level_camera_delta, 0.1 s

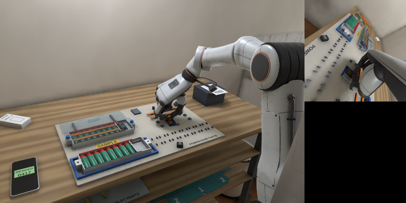R 95 520 892, 2 97 26, -94 10 -32, 0, tips 25 52 154, 26 81 156, 9 64 89, -15 61 79, -31 60 72. Base. Camera 1360, 2 45 89, 100 -4 0

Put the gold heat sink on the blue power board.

R500500497493500500500t501506497i501494497m500500500r500500500l501500500 B500500500
